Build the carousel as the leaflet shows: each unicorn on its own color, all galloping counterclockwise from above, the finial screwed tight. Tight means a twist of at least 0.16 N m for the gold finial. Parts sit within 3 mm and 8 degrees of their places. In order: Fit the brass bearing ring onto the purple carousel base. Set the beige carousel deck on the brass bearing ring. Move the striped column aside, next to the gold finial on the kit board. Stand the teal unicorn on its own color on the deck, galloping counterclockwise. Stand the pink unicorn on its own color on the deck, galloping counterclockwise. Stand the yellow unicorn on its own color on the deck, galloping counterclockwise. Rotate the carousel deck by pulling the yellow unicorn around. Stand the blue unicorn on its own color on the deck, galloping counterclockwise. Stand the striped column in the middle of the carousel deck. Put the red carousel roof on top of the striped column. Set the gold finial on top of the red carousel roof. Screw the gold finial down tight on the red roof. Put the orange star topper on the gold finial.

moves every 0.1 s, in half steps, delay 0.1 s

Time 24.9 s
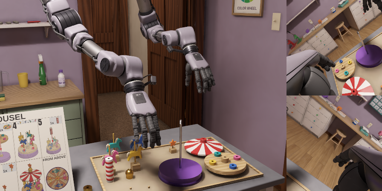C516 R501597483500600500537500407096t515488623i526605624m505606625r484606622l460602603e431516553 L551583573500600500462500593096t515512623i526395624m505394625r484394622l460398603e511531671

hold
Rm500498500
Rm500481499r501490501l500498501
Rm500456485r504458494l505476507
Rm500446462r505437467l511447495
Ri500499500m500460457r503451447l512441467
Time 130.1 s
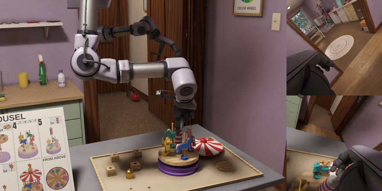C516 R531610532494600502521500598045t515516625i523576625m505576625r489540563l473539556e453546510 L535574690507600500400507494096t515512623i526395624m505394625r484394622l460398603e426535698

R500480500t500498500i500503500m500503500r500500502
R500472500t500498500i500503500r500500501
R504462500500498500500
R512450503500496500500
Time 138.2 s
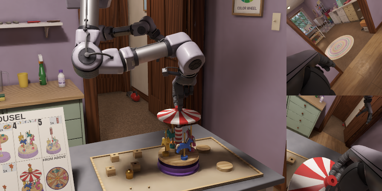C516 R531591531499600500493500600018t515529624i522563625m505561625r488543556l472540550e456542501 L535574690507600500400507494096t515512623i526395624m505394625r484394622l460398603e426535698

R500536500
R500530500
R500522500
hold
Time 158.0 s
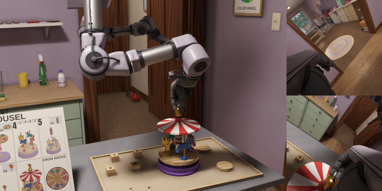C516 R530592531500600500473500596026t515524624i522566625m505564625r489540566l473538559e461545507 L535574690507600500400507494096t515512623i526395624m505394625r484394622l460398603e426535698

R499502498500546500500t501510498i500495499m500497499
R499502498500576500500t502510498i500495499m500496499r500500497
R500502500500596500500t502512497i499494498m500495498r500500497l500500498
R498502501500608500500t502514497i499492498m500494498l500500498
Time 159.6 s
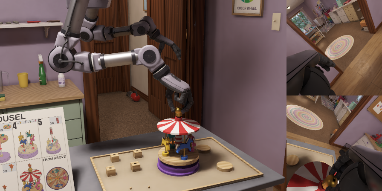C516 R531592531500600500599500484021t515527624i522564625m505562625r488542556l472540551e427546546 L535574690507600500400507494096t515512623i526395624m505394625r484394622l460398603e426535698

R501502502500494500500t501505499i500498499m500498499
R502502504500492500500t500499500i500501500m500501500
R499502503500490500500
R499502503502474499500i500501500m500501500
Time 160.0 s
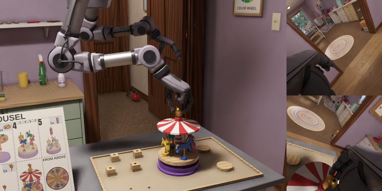C516 R531592531500600499599500488024t514525624i522565625m505564625r488542556l472540551e427546544 L535574690507600500400507494096t515512623i526395624m505394625r484394622l460398603e426535698

R500502500500452500500t500500499i500501500m500501500
R500500500501424502500t500498500i500503500m500503500
R500500500501402502500t500494500i501506500m500508500r500499503l500499502
R499500498502392499500m500509500r500499505l500499504
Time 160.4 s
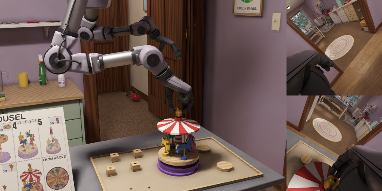C516 R531593532500600499595501530028t514524624i522568625m505567625r488542556l472540551e427545529 L535574690507600500400507494096t515512623i526395624m505394625r484394622l460398603e426535699

R500500500503390501500t500497500m500505500r500498506l500499504
R500498500503392501500t501500500r500499505l500499505
R502498499503390501500i500501500r500499504l500499504
R499498498501390502500r500500503l500499504
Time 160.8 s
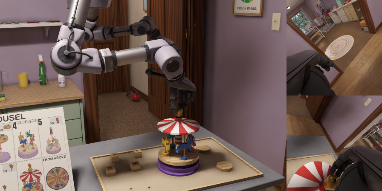C516 R530593531500600499545501589038t515520624i523572625m505573625r489540563l473538557e440539502 L535574690507600500400507494096t515512623i526395624m505394625r484394622l460398603e426535698

R500498500501394502500
R501498502503412501500
R503498501503436501500
R502500499501466502500
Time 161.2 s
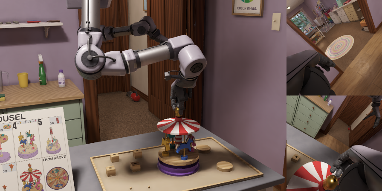C516 R530592531501600500477500597038t515520624i523573625m505573625r489540566l473538560e458544505 L535574690507600500400507494096t515512623i526395624m505394625r484394622l460398603e426535698

R500500500499488503500
hold
hold
R502498499500502500500i500499500m500499500
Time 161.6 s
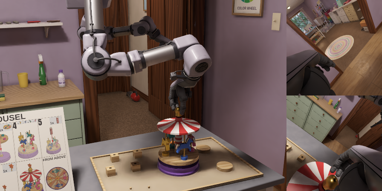C516 R530592531500600500467500594038t515520624i523573625m505573625r489540566l473538560e462545508 L535574690507600500400507494096t515512623i526395624m505394625r484394622l460398603e426535698

R502498499500504500500t500504500i500496500m500496500
Rm500496500
R500500500500504500500i500496500m500496500
R500500500500504500500t500503500i500496500m500496500
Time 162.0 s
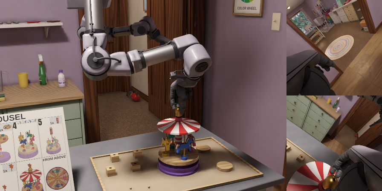C516 R531592531500600500469500595031t515524624i522569625m505570625r489540566l473538560e462545508 L535574690507600500400507494096t515512623i526395624m505394625r484394622l460398603e426535698

R500500500500504500500i500496500m500496500
Rt500503500i500496500m500496500
R500500500500504500500t500499500i500496500m500496500
Ri500501500m500496500
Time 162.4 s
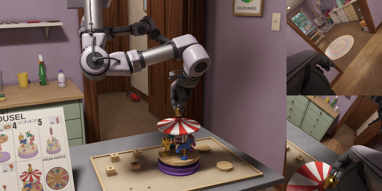C516 R531592531500600500472500596025t515525624i522566625m505565625r489540566l473538560e461545507 L535574690507600500400507494096t515512623i526395624m505394625r484394622l460398603e426535698

R500500500500506500500i500499500m500501500
R500500500500524500500t500508499i500496499m500497499r500500499l500500499
R499502498500548500500t501514497i499492498m500495497r500500497l500500497
R499502498500576500500t501512497i499493498m500495498
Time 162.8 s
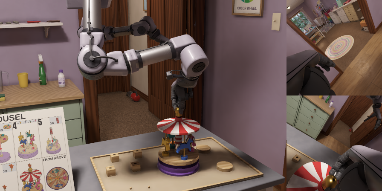C516 R531592531500600500484500599023t515526624i522565625m505563625r489540565l473538559e459544505 L535574690507600500400507494096t515512623i526395624m505394625r484394622l460398603e426535699

R500502500500596500500t502512497i499492498m500495498r500500497l500500497
R498502501499606498500t502514497i499491498m500494498r500500497l500500498
R498502501499610498500t502516496i499490497m500493497l500500498
R498502501499610498500t503518495i499489497m500492497r500500497l500500498
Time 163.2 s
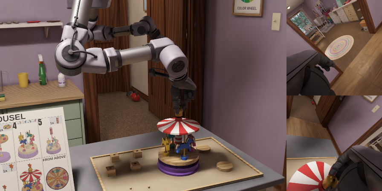C516 R531592531499600499551501586021t514527624i522564625m505563624r489540561l473538555e443539499 L535574690507600499400507494096t515512623i526395624m505394625r484394622l460398603e426535699

R500502500499610498500l500501498
R500502500499612498500i499490497r500501497l500501498
R500502500499606498500l500501498
R499502503497586499500
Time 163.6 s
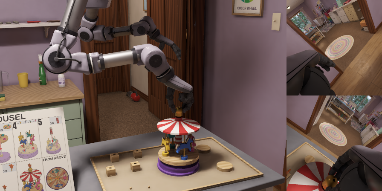C516 R531592531499600501598500522021t515527624i522564625m505562624r488541558l473539553e428544522 L535574690507600500400507494096t515512623i526395624m505394625r484394622l460398603e426535698

R499502503497562499500m500493498r500501499l500501499
R499502503498536501500
hold
hold
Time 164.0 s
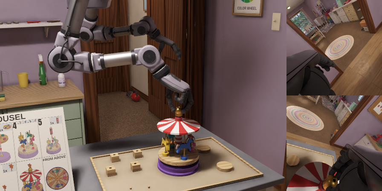C516 R531592531500600500599500484021t514527624i522564625m505562625r488542556l472540552e427546545 L535574690507600500400507494096t515512623i526395624m505394625r484394622l460398603e426535698

hold
R501502502500498500500t503513497i499492498m500494498r500501499
R501502502500494500500t501505499i500497499m500498499r500501500
R501502502500492500500t500499500i500501500m500501500r500499500
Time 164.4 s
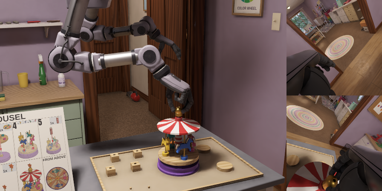C516 R531592531500600500599500485021t514527624i522564625m505562625r488543556l472540552e427546546 L535574690507600500400507494096t515512623i526395624m505394625r484394622l460398603e426535698

R498502501500490500500r500499501
R498502501500474500500i500501500m500501500
R500502500500452500500t500499500i500501500m500501500
R500502500500424500500t500497500i500503500m500503500
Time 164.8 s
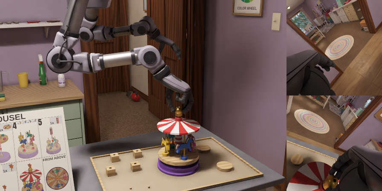C516 R531592531500600500600500500025t514525624i522566625m505564625r488542557l472540552e426546541 L535574690507600500400507494096t515512623i526395624m505394625r484394622l460398603e426535699

R500502500501402502500t500493500i501507500m500509500r500499502l500499502
R500498500501392502500t501494500m500510500r500499505l500499504
R500498500503392501500t501498500m500505500r500499505l500499505
R500498500503390501500t501501500r500499506l500499505
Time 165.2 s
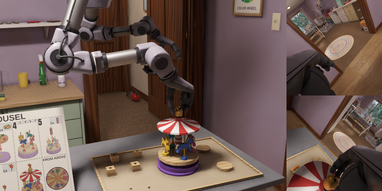C516 R530593532500600498576501565039t515519624i523572625m505574625r489541560l473539554e432542512 L535574690507600500400507494096t515512623i526395624m505394625r484394622l460398603e426535699

R501498497503392501500
R502498499503390501500r500500503l500499502
R502498499503394501500
R501498502503412501500r500500501l500500501
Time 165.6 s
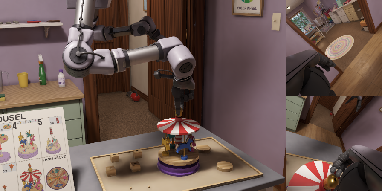C516 R530593531501600499506501600038t515520624i523573625m505573625r489540565l473537559e449540500 L535574690507600500400507494096t515512623i526395624m505394625r484394622l460398603e426535698

R501498502501438502500
R500500500499466503500
R502500499499488503500
hold
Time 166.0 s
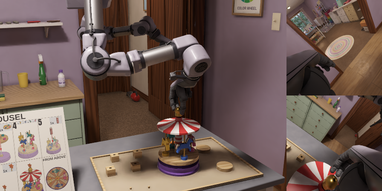C516 R530593531500600500468500595038t515520624i523573625m505573625r489540566l473538559e461545508 L535574690507600500400507494096t515512623i526395624m505394625r484394622l460398603e426535698

hold
R500498500t500501500i500498500m500499500
R500498500500502500500t500504500i499495500m500495500
R500498500500504500500i499495500
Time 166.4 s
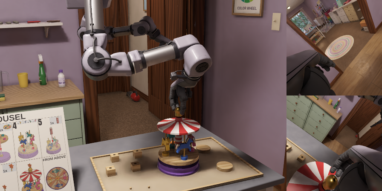C516 R530592531500600500467500595036t515521624i523572625m505572625r489540566l473538559e462545508 L535574690507600500400507494096t515512623i526395624m505394625r484394622l460398603e426535698

R499500498500504500500t500504500i499494500m500495500
R500500500500504500500t500503500i499494500m500495500
R500500500500504500500t500503500i499494500m500495500
R500500500500504500500t500503500i500499499m500495500
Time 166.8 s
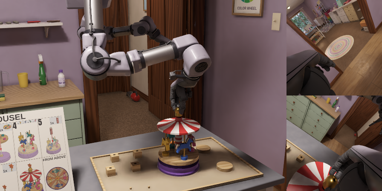C516 R530592531500600500470500595025t515525624i522565626m505566625r489540566l473538559e461545507 L535574690507600500400507494096t515512623i526395624m505394625r484394622l460398603e426535698

R502500499500504500500t500499500i500500499m500495500
R502500499500504500500t500503499i500495499m500499499
R500502500500506500500t501510498i499491499m500496498r500500498l500500498
R500502500500524500500t501518495i499488497m500493496r500500497
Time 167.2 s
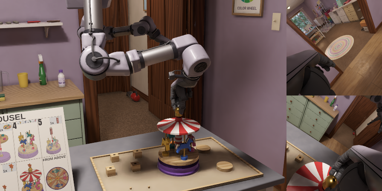C516 R530592531500600500473500596024t515525624i522565626m505563625r489540566l473538559e461545507 L535574690507600500400507494096t515512623i526395624m505394625r484394622l460398603e426535698

R499502498500548500500t502520494i499488496m500491496r500500497l500500497
R499502498499576498500t502520494i499488496m500492497r500500497
R500504500497596499500r500500497l500500498
R500504500500604500500t503519495i499487496r500500497l500500498
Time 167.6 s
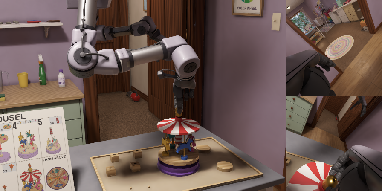C516 R531592531500600499515501599021t514527624i522564626m505563625r489540562l473538556e452541501 L535574690507600499400507494096t515512623i526395624m505394625r484394622l460398603e426535699

R500502500502610499500t504519495r500500497l500500498
R499502498499610498500
R498504501499608498500r500501498l500501498
R498504501499610498500
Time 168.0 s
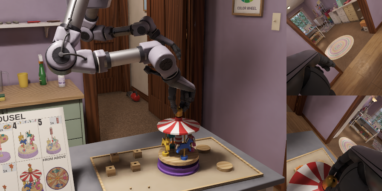C516 R531592531499600500581501558021t515527624i522563626m505562625r489540558l473538554e435540506 L535574690507600500400507494096t515512623i526395624m505394625r484394622l460398603e426535699

R498502501497604499500
R498502501497586499500t503520494r500501498l500501498
R498504501497564499500
R498502501498536501500
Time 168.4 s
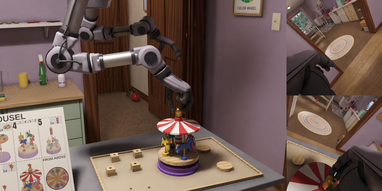C516 R531592531500600501600500494021t514527624i522563626m505562625r488542556l472539552e426546538 L535574690507600500400507494096t515512623i526395624m505394625r484394622l460398603e426535698

hold
hold
Rt504517496i499489497m500494498r500501500l500501500
Rt503513497i499492498m500495498
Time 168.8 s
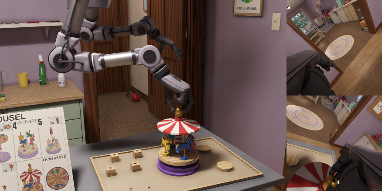C516 R531592531500600500599500484021t514527624i522563626m505562625r488542556l472539551e427546545 L535574690507600500400507494096t515512623i526395624m505394625r484394622l460398603e426535698

R499504503500498500500t501505499i500497499m500498499
R499504503500494500500t499500500i500500499m500500499r500499500l500499500
R498502501500492500500t500499500i500501500m500501500
R498502501500490500500
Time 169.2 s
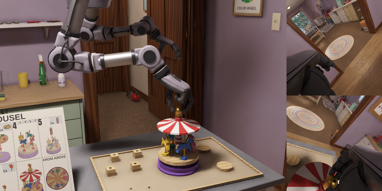C516 R531592531500600500599500486024t514525624i522565625m505563625r488542556l472540551e427546545 L535574690507600500400507494096t515512623i526395624m505394625r484394622l460398603e426535698

R498502501500474500500t500499500i500501500m500501500
R500502500500452500500t500497500i500502500m500503500
R500500500500424500500t500493500i501508500m500509500r500499503l500499502
R500500500501402502500t501495500m500510500r500499505l500499504
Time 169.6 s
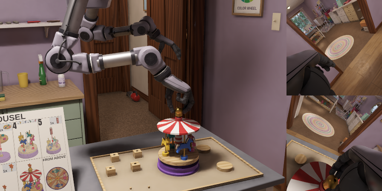C516 R531593531500600500599500512029t514523624i522567626m505566625r488542556l472539551e426545536 L535574690507600500400507494096t515512623i526395624m505394625r484394622l460398603e426535699

R499498498501392502500t501498500m500505500r500499507l500498505
R499498498503390501500t501501500i500501499r500499506l500499505
R500498500503390501500r500500505l500500504
R502498499503390501500r500500503l500500503
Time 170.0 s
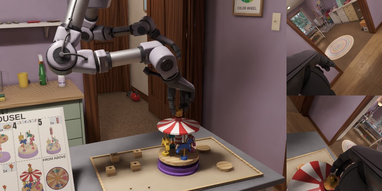C516 R530593531500600499561501579038t515520624i523573625m505573625r489540564l473537557e435540506 L535574690507600500400507494096t515512623i526395624m505394625r484394622l460398603e426535699

R502498499503390501500
R502498499503394501500
R503498501503414501500
R501498502501438502500
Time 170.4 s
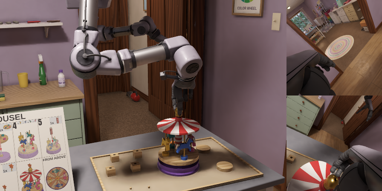C516 R530593531501600500488500599038t515520624i523573625m505573625r489540566l473537559e454542502 L535574690507600500400507494096t515512623i526395624m505394625r484394622l460398603e426535698

R500498500499466503500
R502500499499488503500
hold
R500500500
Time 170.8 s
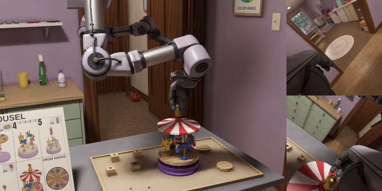C516 R530593531500600500467500594038t515520624i523573625m505573625r489540566l473537559e462545508 L535574690507600500400507494096t515512623i526395624m505394625r484394622l460398603e426535698

Rt500501500m500499500
R500498500500502500500t500505500i500496500m500496500
R500496500
R500498500500504500500t500504500m500496500
R500500500500504500500t500504500i500497500m500496500
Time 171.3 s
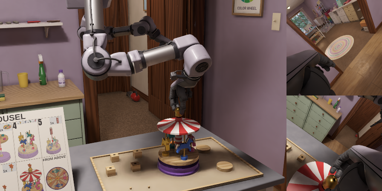C516 R530592531500600500468500595031t515524624i523570625m505570625r489540566l473537559e462545508 L535574690507600500400507494096t515512623i526395624m505394625r484394622l460398603e426535698

R500500500500504500500t500504500i500497500m500496500
R500500500500504500500t500499500i500497500m500496500
R500500500500504500500t500498500i500497500m500496500
Ri500497500m500501500
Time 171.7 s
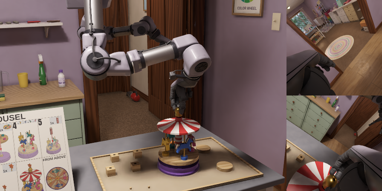C516 R530592531500600500471500596025t515526625i522567625m505565625r489540566l473537559e461545507 L535574690507600500400507494096t515512623i526395624m505394625r484394622l460398603e426535698

R500500500500502500500i500496500m500501500
R500502500500508500500t500504499i500499500m500498499
R500502500500526500500t501511498i500497499m500494499r500500498l500501499
R500502500500546500500t501512497i500496498m500494498r500500497l500500497
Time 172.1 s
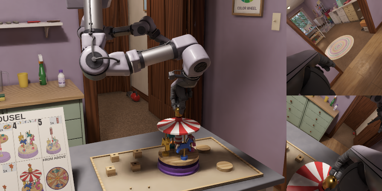C516 R530592531500600500474500597025t515525624i522565625m505565625r489540566l473537559e461545507 L535574690507600500400507494096t515512623i526395624m505394625r484394622l460398603e426535698

R500502500500574500500t501512497r500500497
R500502500499596498500t502513497i500494499m500494498r500500497l500500498
R498502501499606498500t502515497i499493499m500494498r500500497l500500498
R499502503501608497500t502516496i499492498m500492497r500500497l500500498
